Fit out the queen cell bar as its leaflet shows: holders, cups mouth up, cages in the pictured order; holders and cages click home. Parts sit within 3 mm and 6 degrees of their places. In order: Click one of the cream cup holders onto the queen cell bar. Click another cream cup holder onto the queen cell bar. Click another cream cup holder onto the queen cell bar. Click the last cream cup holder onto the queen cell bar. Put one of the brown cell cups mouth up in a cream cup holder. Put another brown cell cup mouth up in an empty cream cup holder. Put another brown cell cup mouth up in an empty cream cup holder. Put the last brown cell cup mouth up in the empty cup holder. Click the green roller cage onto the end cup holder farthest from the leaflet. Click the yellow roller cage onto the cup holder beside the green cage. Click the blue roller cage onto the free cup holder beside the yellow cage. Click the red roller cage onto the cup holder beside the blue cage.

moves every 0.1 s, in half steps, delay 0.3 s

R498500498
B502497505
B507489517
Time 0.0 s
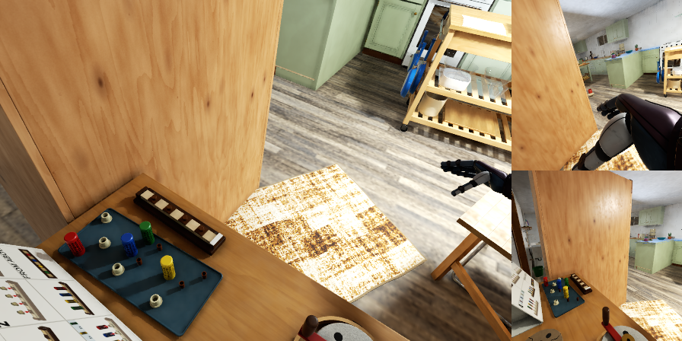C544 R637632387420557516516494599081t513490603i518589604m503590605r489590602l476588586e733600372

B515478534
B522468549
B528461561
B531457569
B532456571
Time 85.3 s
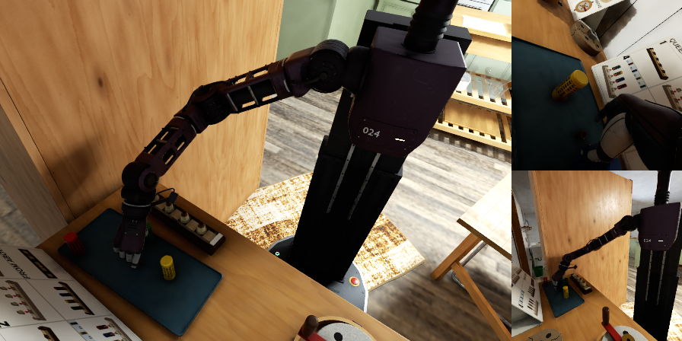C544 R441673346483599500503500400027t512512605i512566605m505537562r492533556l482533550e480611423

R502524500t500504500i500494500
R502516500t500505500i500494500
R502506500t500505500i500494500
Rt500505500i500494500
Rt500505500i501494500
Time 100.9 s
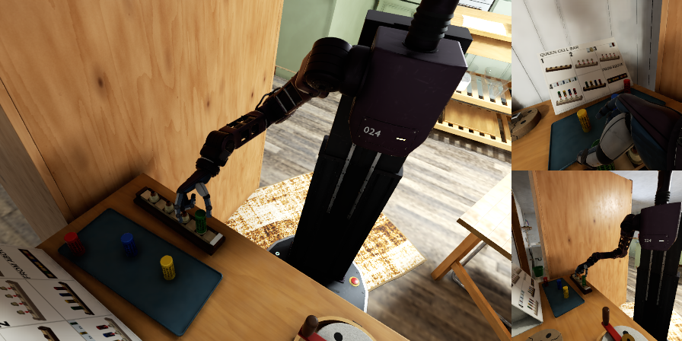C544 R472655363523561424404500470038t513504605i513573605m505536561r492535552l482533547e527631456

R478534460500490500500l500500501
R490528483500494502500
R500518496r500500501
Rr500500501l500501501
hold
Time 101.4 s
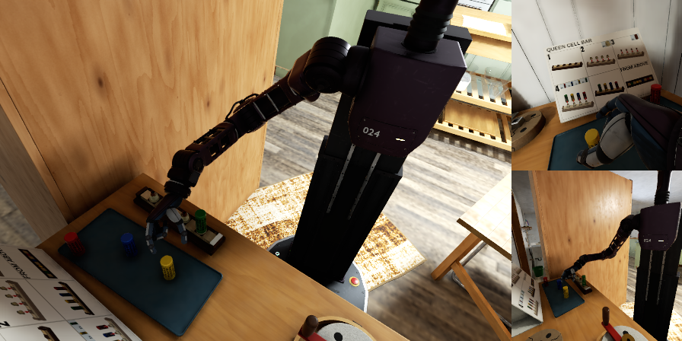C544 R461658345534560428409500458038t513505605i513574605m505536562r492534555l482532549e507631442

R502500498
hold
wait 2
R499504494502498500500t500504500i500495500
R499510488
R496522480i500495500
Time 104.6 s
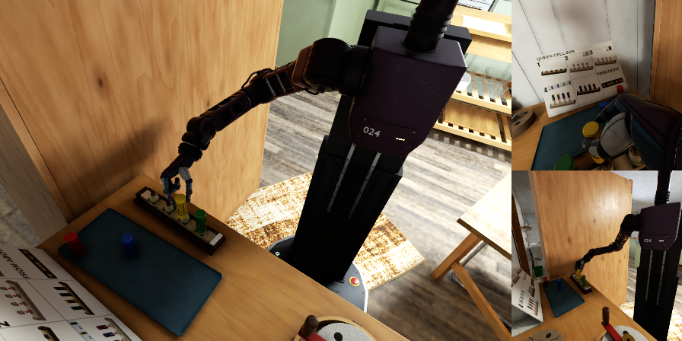C544 R463651376527561426406500465014t513519604i513554605m506536554r492534549l482533545e518619465

hold
hold
R500500498r499501499l500501499
hold
hold
hold
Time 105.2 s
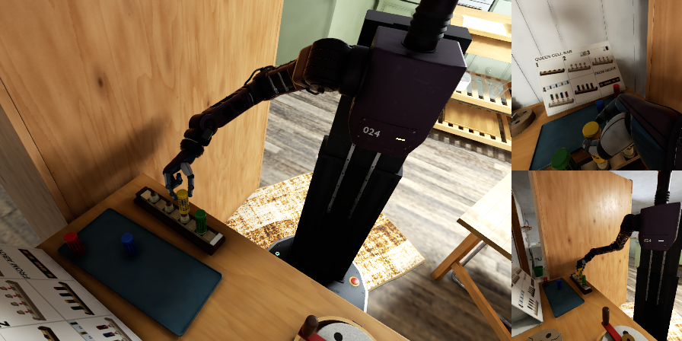C544 R464652379528561425406501466014t513519604i513554605m506537553r492535547l482534543e520617467

R502504496
R501510494
R501518494
R502522496
R502524498
R502524498
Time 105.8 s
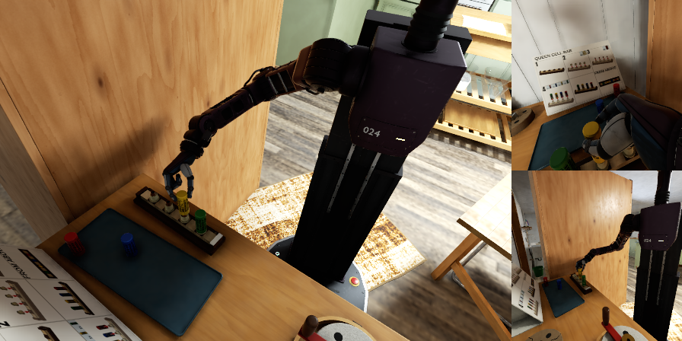C544 R463653378528561425406500466014t513519604i513554605m506537553r491535547l482535543e520618466

R502524498
R502522498
R502518498
R502512498
R502508498
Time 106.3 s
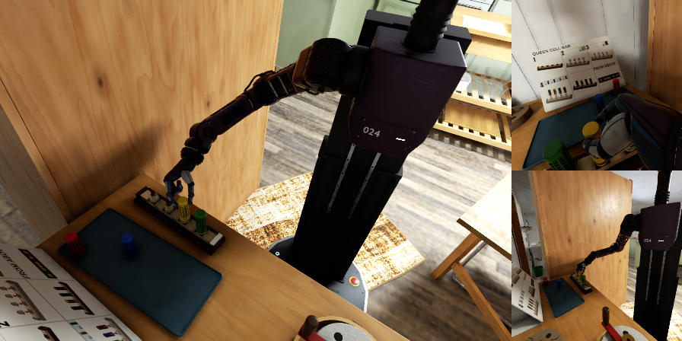C544 R463659378528561425406501466014t513519604i513554605m506537553r491535547l482535543e521620465

R502506498
hold
hold
R502498498
R502494498
R502494498
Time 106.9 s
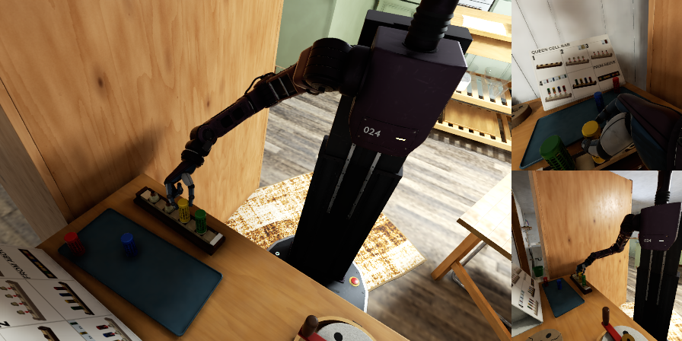C544 R463661378527560425406500466014t514519604i513554605m506537553r491535547l482535543e521622464

R502494498
hold
hold
hold
R502500498t500506499i501494498
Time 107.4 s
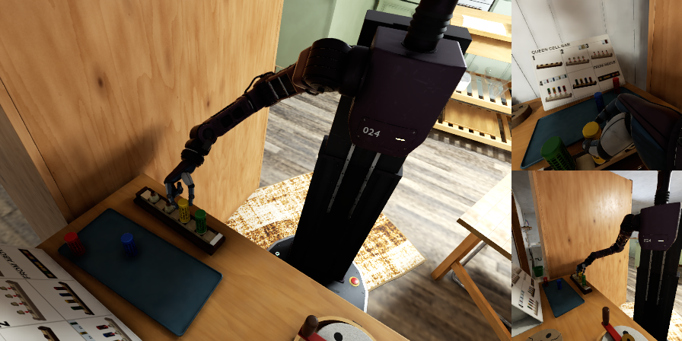C544 R463660378528561426406501466014t512519604i513554605m506537553r491535547l482535543e521621464

R502502498500500502500t501500500i500499500
Rt500498500i500502500
Rt500496500i500504500
Rt500490500i500513500m500500502r500500501l500500501
R500498498t500484500i500519500m500500505r500499505l501497503
R500488498500502500500t500490500i500515500m500498506r500499504l500499503
R500476496500504500500m500499506l500499505
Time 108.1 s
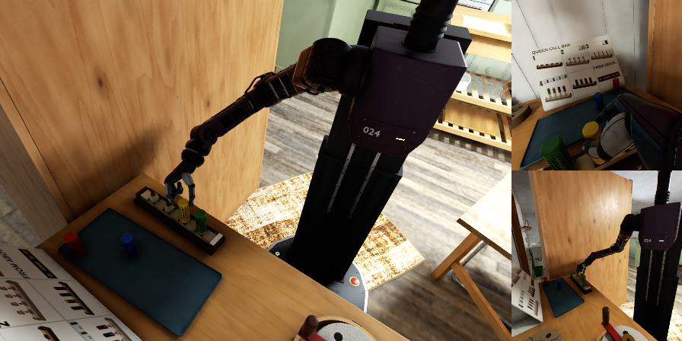C544 R463660378527561425406500466018t512517605i512557605m506537553r491535547l482535543e521621464

R489466489500506500500i500501500m500500505r500498503l500500504
R474464479500508500500
R452476461500512500500r500499503l501499502
R432492447500514500500
R419510438500516500500
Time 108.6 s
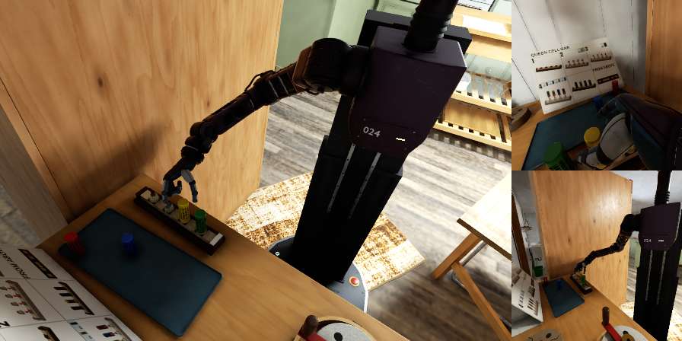C544 R463656378525561425405500468038t512505605i512574606m506536560r491534551l482533548e521620465

R415520439502516500500r500501501
R424526444502516502500
R439528454502514502500r500501501
R460524468500510502500
R480518482500506500500
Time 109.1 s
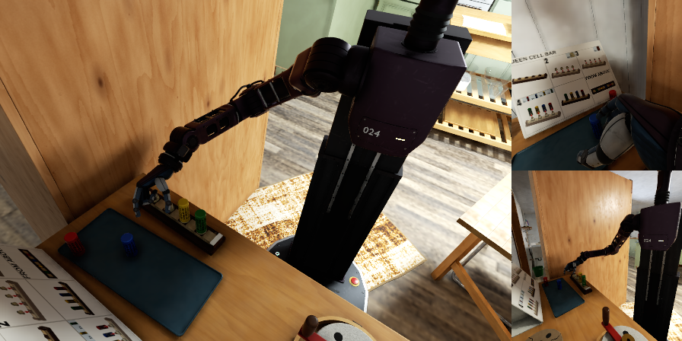C544 R446655366517561422402500479038t512504605i512574606m506537562r492533554l482532550e509626452

R493510493500504500500
R498506498
hold
hold
R502498498
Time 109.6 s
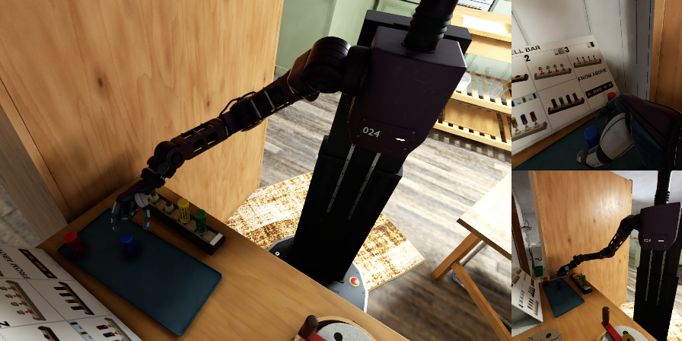C544 R436660359511561421401500486038t512504605i512574606m506537562r492534555l482532550e504629441

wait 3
R499504494t500504500i500497500
R495512488
R490524483t500504500i500497500
R488532481t500504500i500496500
R490532485
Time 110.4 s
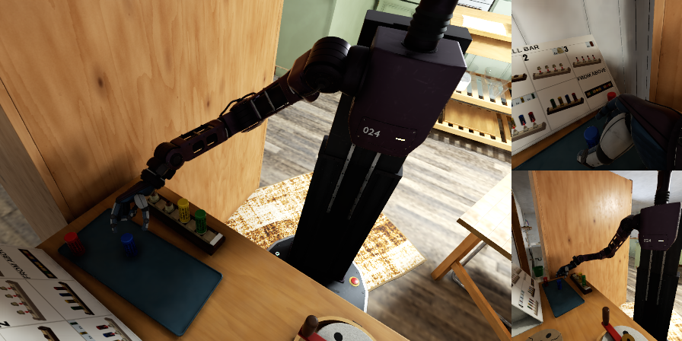C544 R435661358511561421401500487036t512506605i512572606m506537562r492534555l482532550e504630441

R495522492t500504500i500496500
R502512498t500504500i500495500
Rt500504500i500495500
Rt500504500i500494500
Rt500504500i500494500
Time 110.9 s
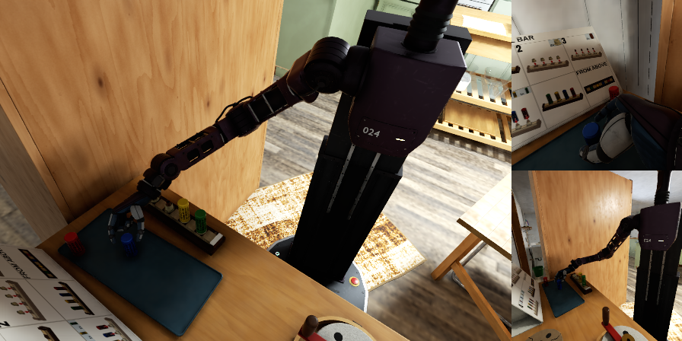C544 R433668355511561421401500487028t513511605i512567606m506537562r492534555l482532550e502630436

Rt500504500i500493500
Rt500504500i500493500
Rt500504500i500493500
R502498500t500505500i501493500
R504490504t500503500i501495499
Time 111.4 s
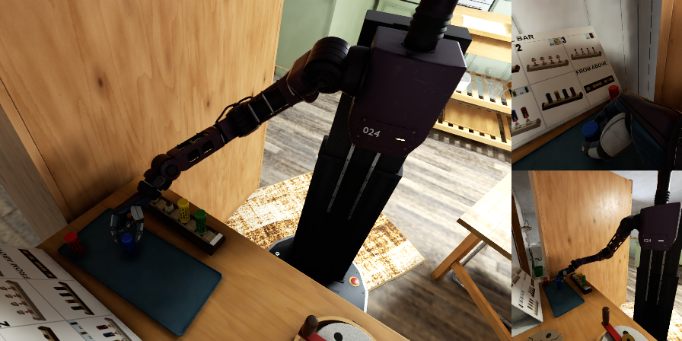C544 R433668355511561421401500487018t513517605i513558606m506537562r492534555l482532550e502631436

R509480511t500507498i501492497m500500499r500500499l500501499
R519466530t501512497i502488496m500500497r500500497l500500498
R531458549t501514497i502488496l501500498
R543452568t501514497i502488496m500500497l501500498
R550454577m500500497r500500498l501501498
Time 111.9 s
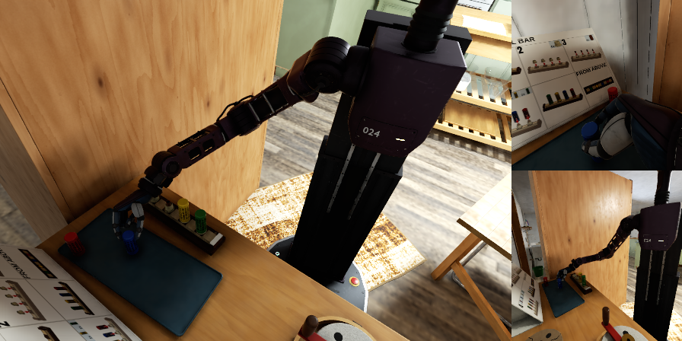C544 R434666357511561421401500487015t512518605i513554606m506537562r492534555l482533549e503630437

R553456585r500500498
R551460583m500500497r500500498l500500498
R546468572
R538478558t502513497m500500498r500500498l500500498
R526490539m500500498r500500498
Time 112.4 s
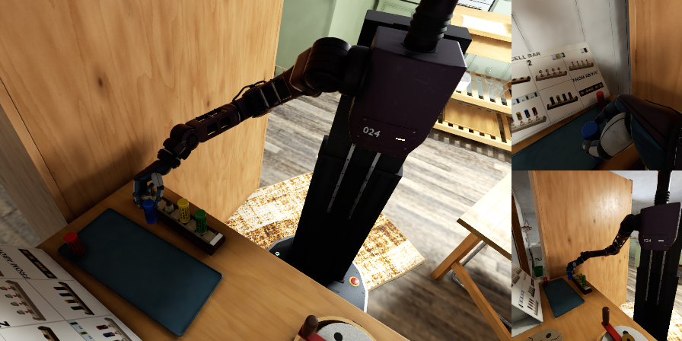C544 R444655375510561422401500487014t512519605i513554605m506537557r492534551l483534546e513626455

R517498524
R507502509
R504502502m500501498r500501499l500501499
hold
hold
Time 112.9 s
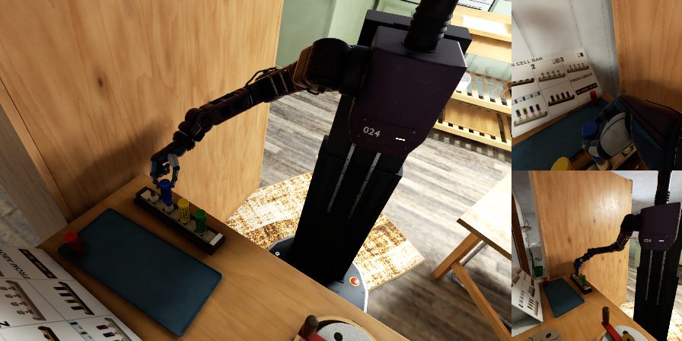C544 R451651387511561421401500487014t513519604i513554605m506537554r492534549l482533544e522619466

hold
R502506496r500501499l500501499
R501512494
R499518494
R500520496
R502524498
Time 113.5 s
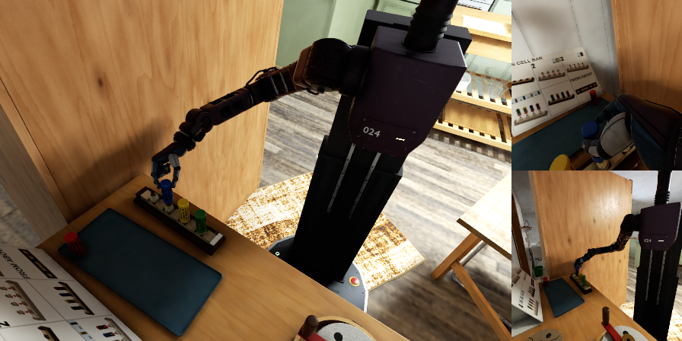C544 R451652387511561421401500486015t513519604i513554605m506538552r492535547l482535543e522619467

R502526498
R502522498
R502520498
R502516498
R502514498
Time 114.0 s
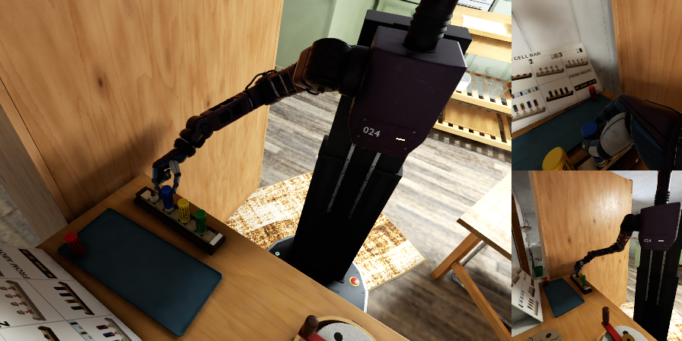C544 R451658387511561421401500487015t513519604i513554605m506538552r492535547l482535542e522620465

hold
hold
hold
R502498496
R502494498
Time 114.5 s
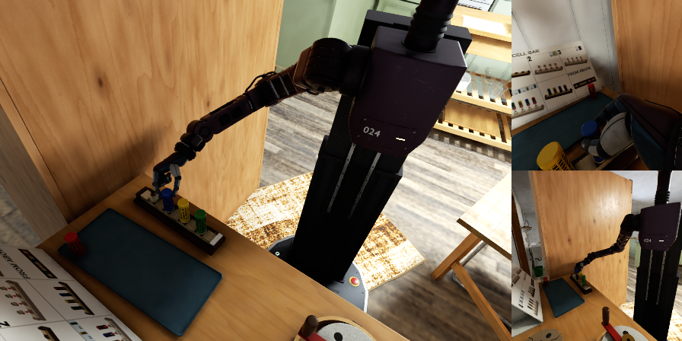C544 R451661387510561421401500487014t514520604i513554605m506538552r492535547l482535542e522621464

R502494498
hold
hold
Rt500509498i501490497
R502500498t500503499i500496499
Rt500499500i500501500
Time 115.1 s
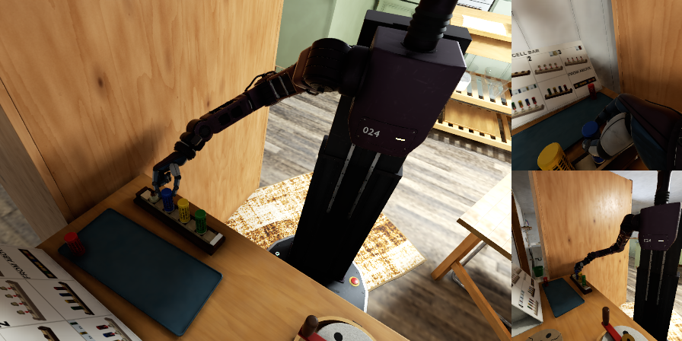C544 R451660387511561421401500487014t513520604i513554605m506538552r492535547l482535542e522621465

Rt500497500i500503500
Rt500495500i500505500
Rt501483500i501519500m500499504r500500503l500499503
R502490496t500487500m500498506r500499503
R497478492500504500500t500492500i500512500m499499507r500499506l501498505
R484462486500508500500m499500506l500499502
R467456475500510500500r500499504l501498503
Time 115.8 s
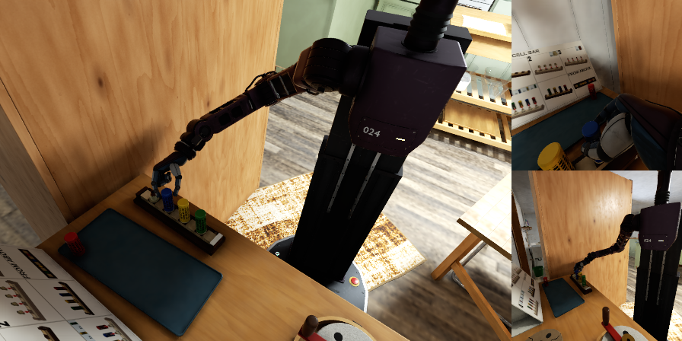C544 R451660387511561421401500487025t513513604i512562606m506538553r492535547l482535543e522621465

R443464460502512500500m500500503l500499502
R424476448502514502500r500500502
R413492441500516502500l500500501
R411502439500516500500l500500501
R411512439500516500500
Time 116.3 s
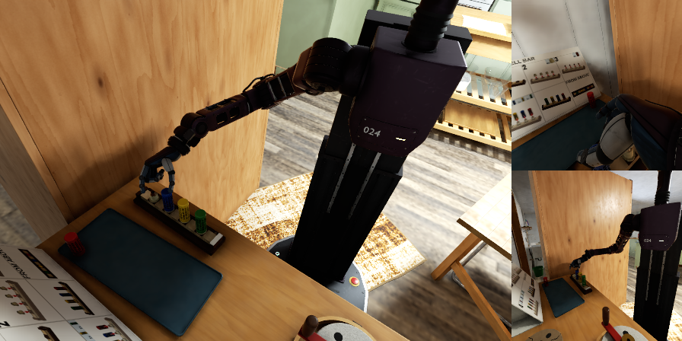C544 R445653383506561421400500493038t513505604i513574606m505537561r492534554l482532548e519623461

R411518441502516500500
R413524441502516502500
R415526443500516502500
R426528450500514502500
R441524460502512502500
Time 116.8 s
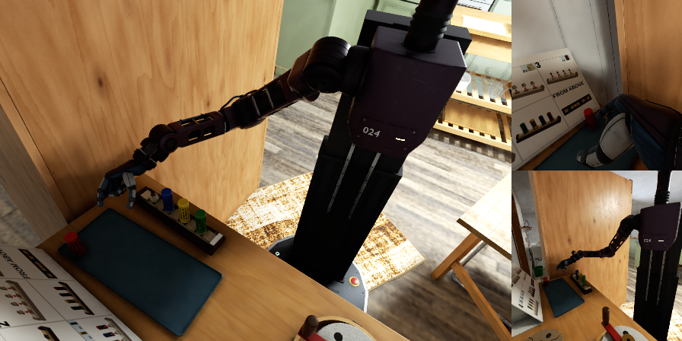C544 R422654369496561421400501505038t513505604i513574606m505536562r492534555l482532550e503629441

R461520472502510502500
R478516484
R491510493500504500500
hold
hold
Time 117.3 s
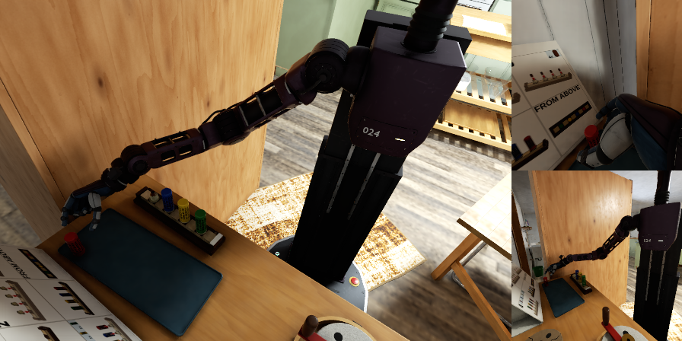C544 R405659358487561422401500516038t513505604i513574606m505536562r492534555l482532550e493628421

hold
hold
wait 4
R498504496t500505500i500497500
R493510493
R487522489
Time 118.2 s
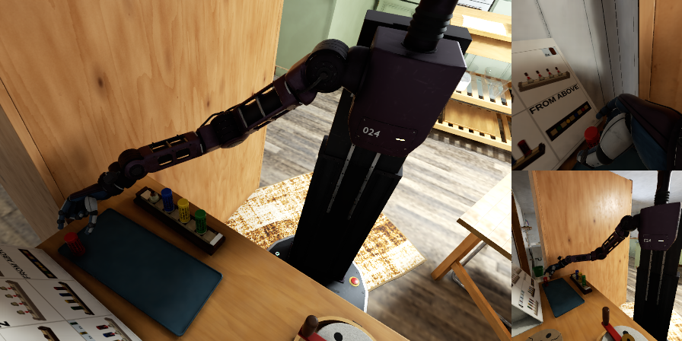C544 R403661357486561422402500518038t513505604i513574606m505536562r492534555l482532550e492628419

R485530488t500504500i500497500
R489530491t500504500i500497500
R498522496t500504500i500497500
R502510500t500504500i500496500
Rt500504500i500495500
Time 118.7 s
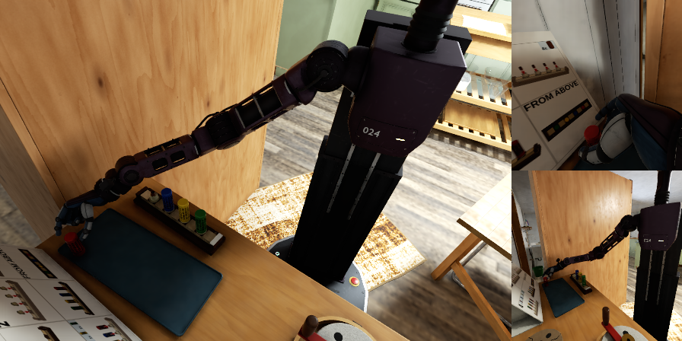C544 R400666355486561422402500518031t513510604i513570606m505536562r492534555l482532550e490626414

Rt500504500
Rt500504500i500494500
Rt500504500i500493500
Rt500504500i500493500
Rt500504500i500493500
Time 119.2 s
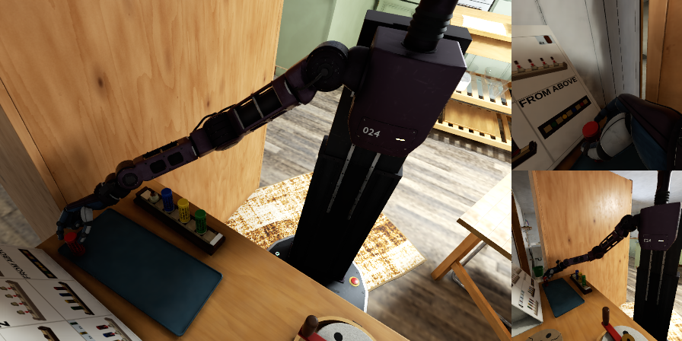C544 R400668354486561422402500518022t513516605i513564606m505536562r492534555l482532550e488625412

R504498502t499504500i500493500
R509490507t499501500i500496499
R520480516t500506499i501493498m500500499r500500499
R538470534t501511497i501489496m500500497r500500497l501501498
R556464554t502514496i502488496
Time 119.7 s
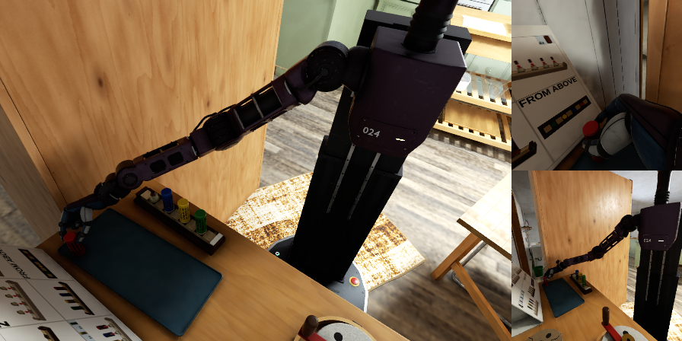C544 R400668355486561422402500518015t513520605i513556606m505536562r492534555l482532550e488625412

R572460571m500500497
R579460578t501514497i502488497m500500497r500500498l500500498
R581462582t501513497r499500498
R581464582m500500497r499500498l500500498
R583468584i502486496r500500498l500500498
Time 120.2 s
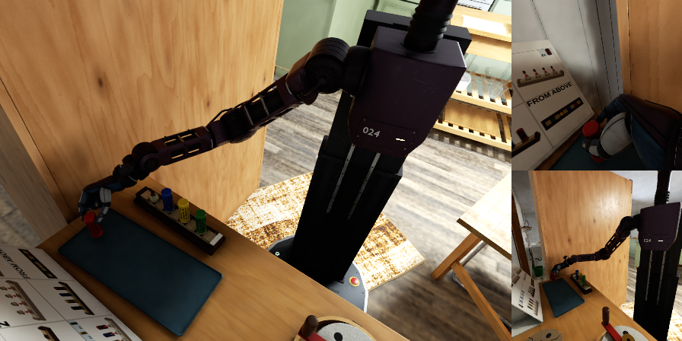C544 R412660367485561422402500518013t513520604i513555605m505537559r492534553l483533548e498631428

R583472582e574480591
R576478572m500500498r500501498l500501498
R563484562
R545494543
R529502523i502487496m500501498r500501498l500501499
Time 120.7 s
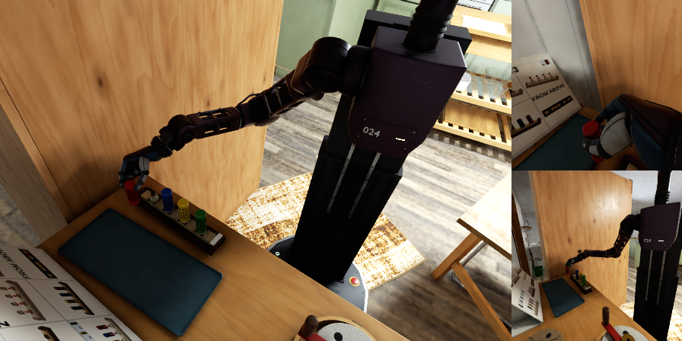C544 R431652388485561422402499518013t513521604i513555606m505537556r492534550l482533545e517631451

R513504509
R506502501
hold
hold
hold
